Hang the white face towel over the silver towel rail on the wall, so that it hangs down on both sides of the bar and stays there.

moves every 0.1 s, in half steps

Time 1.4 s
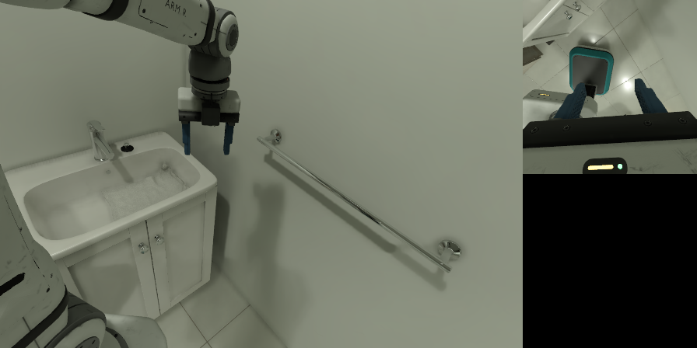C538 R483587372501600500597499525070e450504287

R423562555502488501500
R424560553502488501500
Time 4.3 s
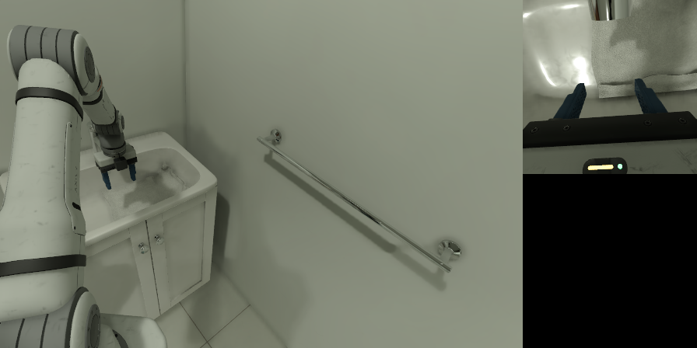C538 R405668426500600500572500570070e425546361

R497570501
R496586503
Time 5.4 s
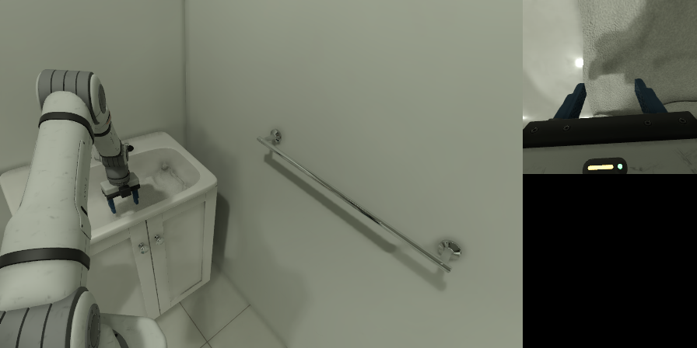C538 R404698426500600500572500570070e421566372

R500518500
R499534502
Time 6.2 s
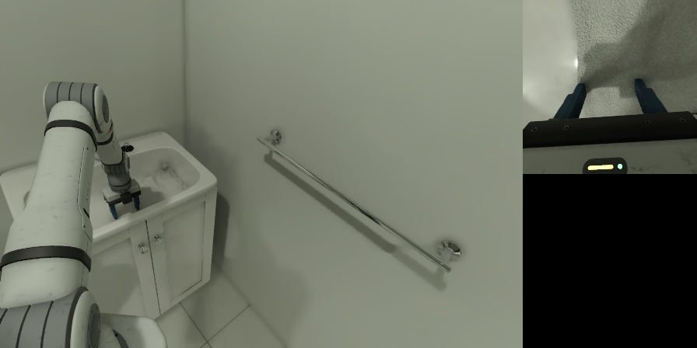C538 R404707426500600500572500570070e420573374

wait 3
R500502500
R500504500
hold
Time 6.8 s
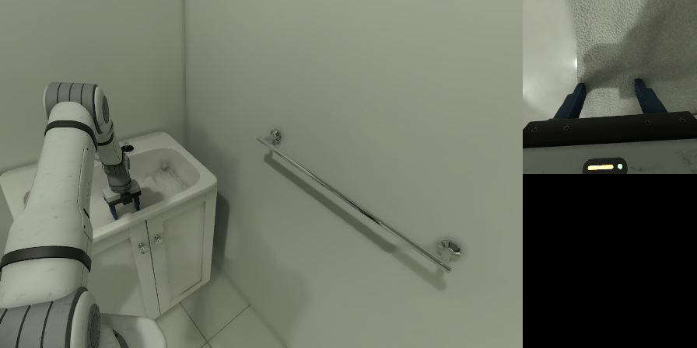C538 R404707426500600500572500570070e420573374

R500504500
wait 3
R500506500500500500490
R500506500500500500490
R500504500500500500490
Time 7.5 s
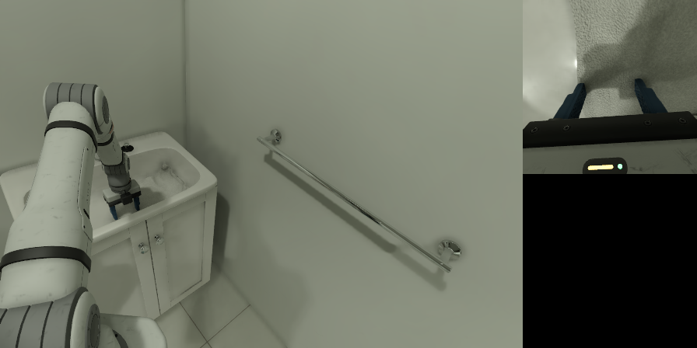C538 R404707426500600500572500570069e420573374

R500504500500500500490
R501504498500500500490
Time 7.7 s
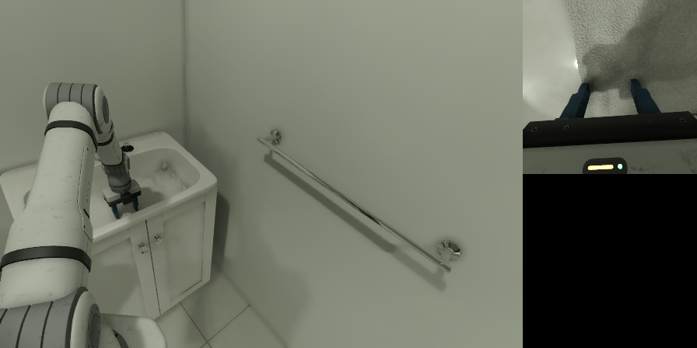C538 R404707427500600500572500570059e420573374

R501506498500500500490
R500506500498500499490
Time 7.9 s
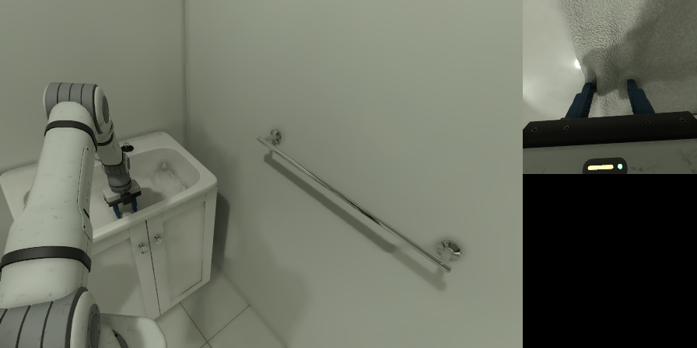C538 R404707426500600500572500570049e420573374

R500504500498500499490
R501504498500500500490
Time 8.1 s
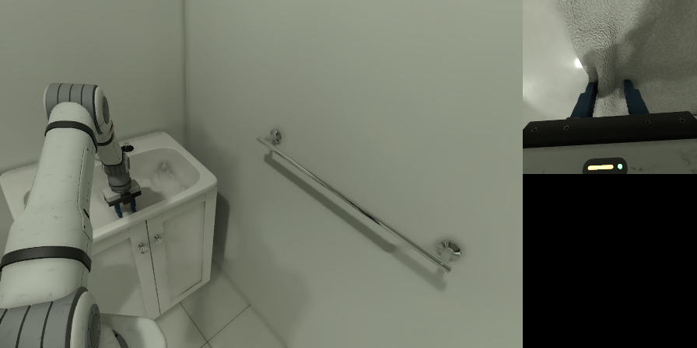C538 R404707427500600500572500570039e420573374

R501506498500500500490
R501506498500500500490
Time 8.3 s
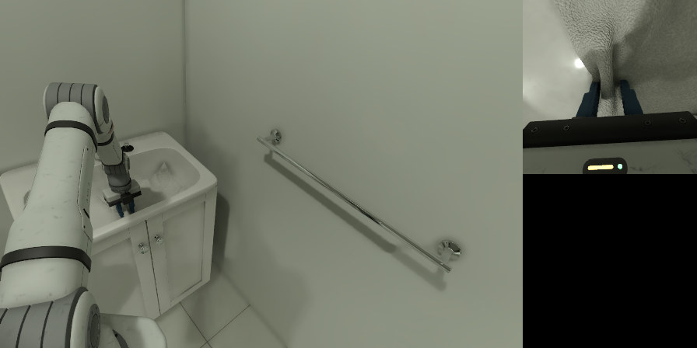C538 R404707427500600500572500570030e420573374

R500504500500500500490
R500506500500500500490
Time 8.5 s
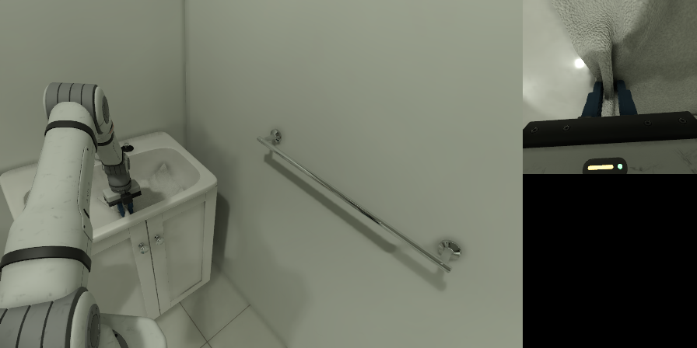C538 R404707427500600500572500570020e420573374

hold
R501504498500500500497
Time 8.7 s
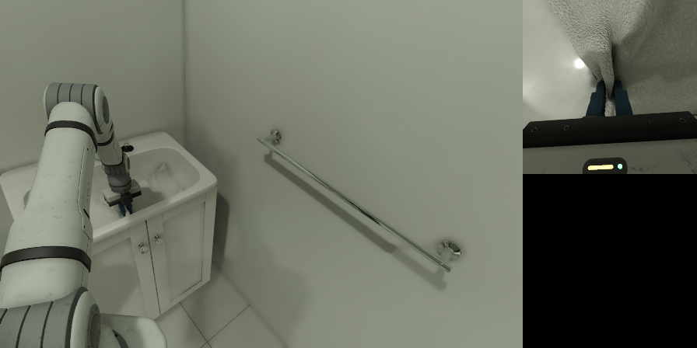C538 R404707427500600500572500570012e420573374

hold
R501506498
hold
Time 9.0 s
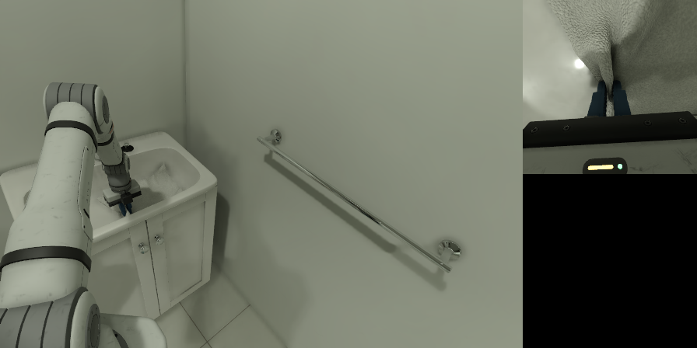C538 R404707427500600501572500570009e420573374

hold
R501506498498500499500
hold
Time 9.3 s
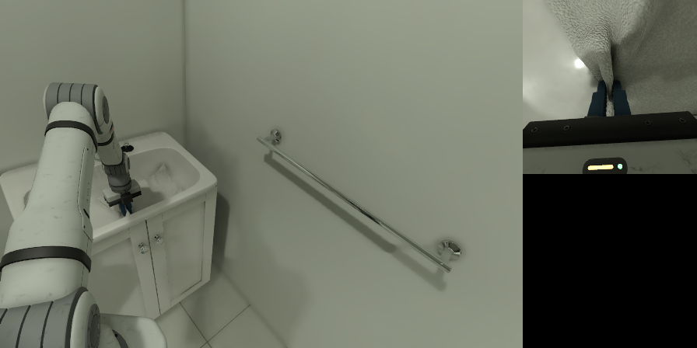C538 R404707427500600500572500570009e420573374

R499506497500500500495
hold
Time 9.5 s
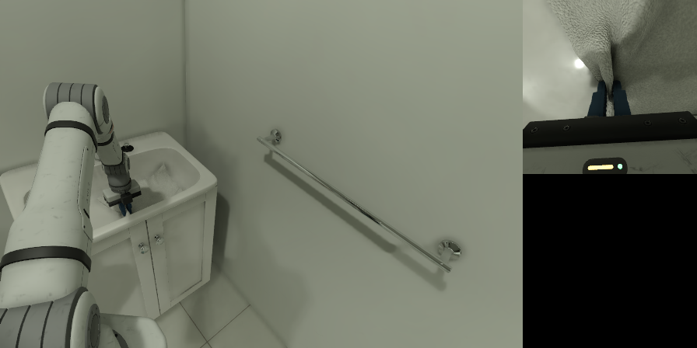C538 R404707427500600500572500570009e420573374

hold
hold
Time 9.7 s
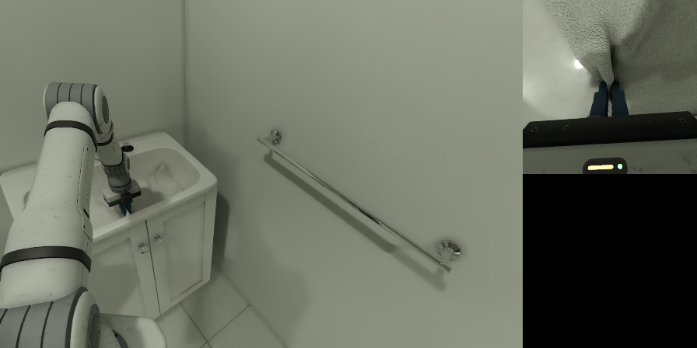C538 R404707427500600501572500570005e420573374

hold
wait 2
R503482499
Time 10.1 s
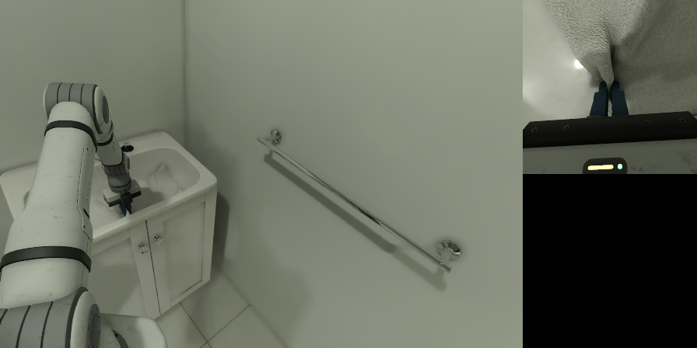C538 R404707426500600500572500570005e420573374

R505460498
R508430497
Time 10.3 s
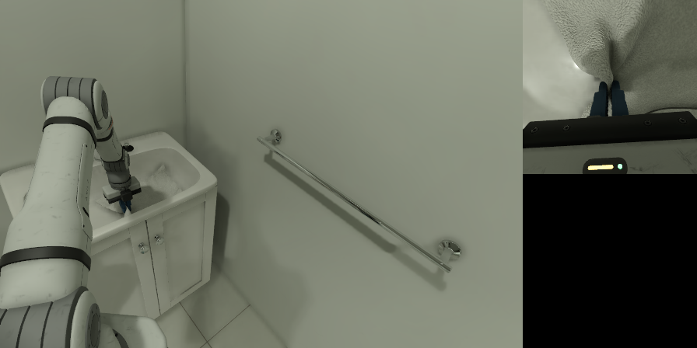C538 R405702426500600500572500570005e421570373

R511410496
R512400499
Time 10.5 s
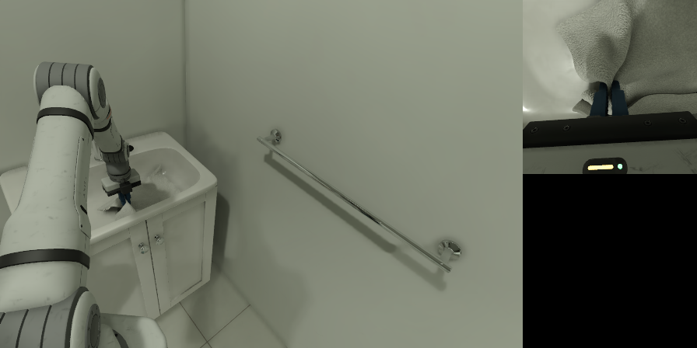C538 R406691426500600501572500570005e422562370

R512400499498500499500
R513400500
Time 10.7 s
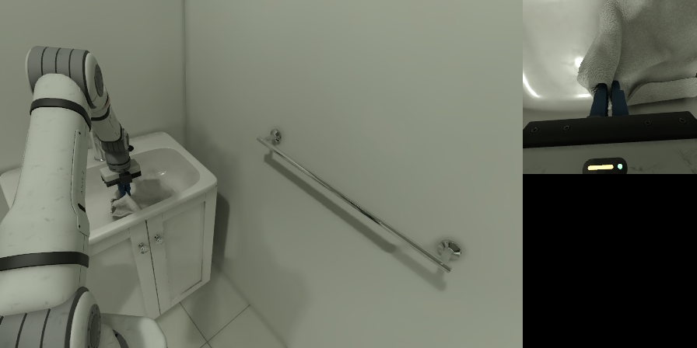C538 R407681426500600500572500570005e424555367

R514400498
R517398497501500498500
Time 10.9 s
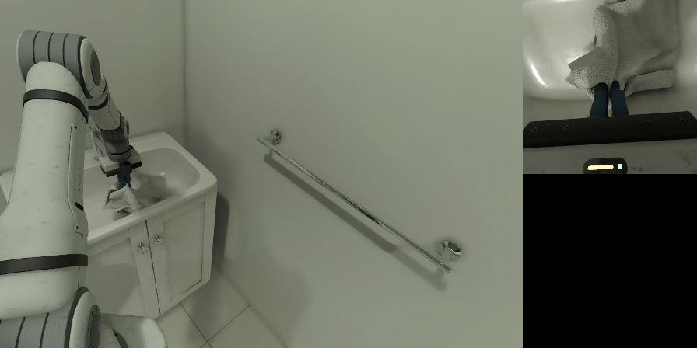C538 R409670426500600500572500570005e426548363

R517394497502500496500
R520392497502500496500
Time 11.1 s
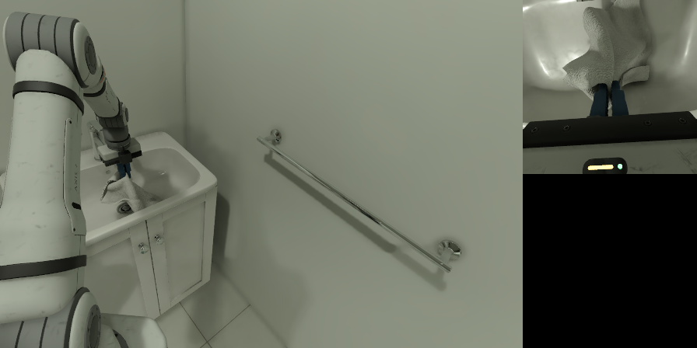C538 R411658426501600501572498570005e428541358

R523392498502500496500
R526392497504500496500
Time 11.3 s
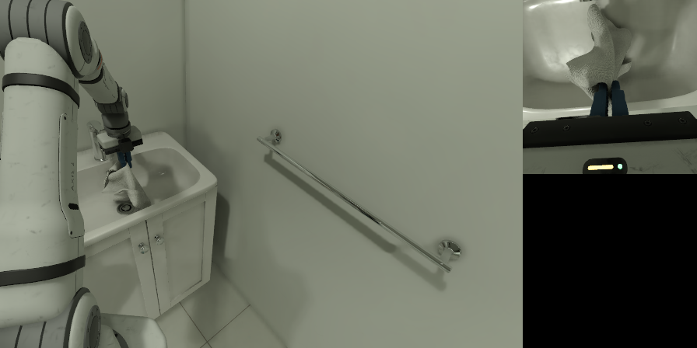C538 R414647425502600502572497570005e430534353

R526392497504500496500
R526392497503500495500
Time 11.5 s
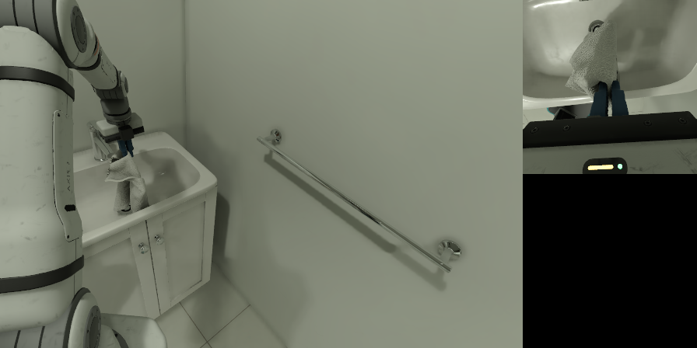C538 R416635425504600504571494570005e432529347

R526392497503500495500
R526390497504500496500
